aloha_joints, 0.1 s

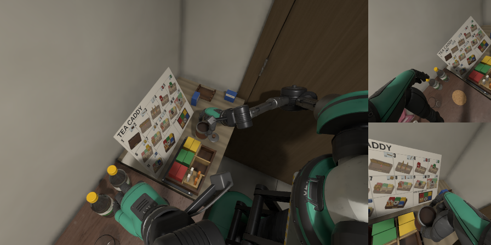R joints 31 48 -42 133 17 -103 100, 432 -187 183, 19 18 -97, 71 -70 1, 33, tips 15 15 124, 15 82 125, 6 45 63, -10 42 56, -22 42 51. L joints 61 53 -25 125 69 -103 34, 429 204 401, 0 0 -100, -96 27 0, 96, tips 15 12 123, 21 -106 124, 4 -106 125, -13 -107 122, -28 -104 102. Torso joints 327. Base. Camera 346 254 848, 21 -53 -82, -90 -42 4
[1.060, 0.933, -0.429, 2.175, 1.205, -1.798, 0.588, 1.00, 0.015, 0.012, 0.123, 0.021, -0.106, 0.124, 0.004, -0.106, 0.125, -0.013, -0.107, 0.122, -0.028, -0.104, 0.102, 0.537, 0.843, -0.741, 2.314, 0.296, -1.800, 1.748, 0.35, 0.015, 0.015, 0.124, 0.015, 0.082, 0.125, 0.006, 0.045, 0.063, -0.010, 0.042, 0.056, -0.022, 0.042, 0.051, 0.327, 0.000, 0.000, 0.000]

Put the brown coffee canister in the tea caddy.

[1.058, 0.934, -0.429, 2.176, 1.205, -1.797, 0.588, 1.00, 0.015, 0.012, 0.123, 0.021, -0.106, 0.124, 0.004, -0.106, 0.125, -0.013, -0.107, 0.122, -0.028, -0.104, 0.102, 0.592, 0.699, -0.874, 2.317, 0.202, -1.927, 1.808, 0.19, 0.016, 0.027, 0.123, 0.016, 0.071, 0.124, 0.006, 0.045, 0.063, -0.011, 0.042, 0.056, -0.021, 0.041, 0.051, 0.327, 0.000, 0.000, 0.000]
